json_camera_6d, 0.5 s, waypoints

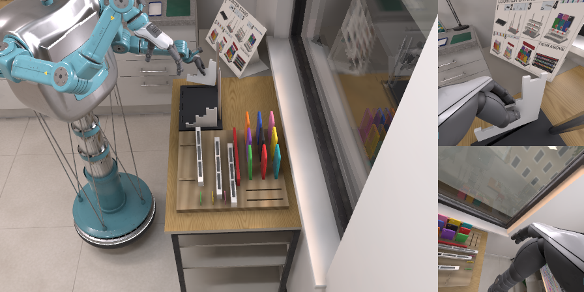R -170 -253 1292, 1 67 75, 89 34 -31, 96, tips 15 -12 123, 21 106 124, 4 106 125. L -79 -380 2176, 48 74 47, 0 54 -84, 1, tips 15 -38 124, 21 -53 125, 4 -54 125. Base. Camera 1466, 0 -67 -75
{"right": {"position": [-0.170, -0.253, 1.292], "rotation": [0.456, -0.666, 0.590, 0.890, 0.337, -0.307], "gripper": 0.096, "thumb": [0.015, -0.012, 0.123], "index": [0.021, 0.106, 0.124], "middle": [0.004, 0.106, 0.125]}, "left": {"position": [-0.079, -0.380, 2.176], "rotation": [0.876, -0.410, -0.255, 0.005, 0.536, -0.844], "gripper": 0.001, "thumb": [0.015, -0.038, 0.124], "index": [0.021, -0.053, 0.125], "middle": [0.004, -0.054, 0.125]}, "base": [0.000, 0.000, 0.000]}

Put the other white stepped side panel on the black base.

{"right": {"position": [-0.170, -0.253, 1.292], "rotation": [0.456, -0.666, 0.590, 0.890, 0.337, -0.307], "gripper": 0.096, "thumb": [0.015, -0.012, 0.123], "index": [0.021, 0.106, 0.124], "middle": [0.004, 0.106, 0.125]}, "left": {"position": [-0.082, -0.375, 2.179], "rotation": [0.877, -0.424, -0.228, 0.044, 0.543, -0.839], "gripper": 0.000, "thumb": [0.017, -0.056, 0.117], "index": [0.020, -0.041, 0.119], "middle": [0.005, -0.048, 0.122]}, "base": [0.000, 0.000, 0.000]}
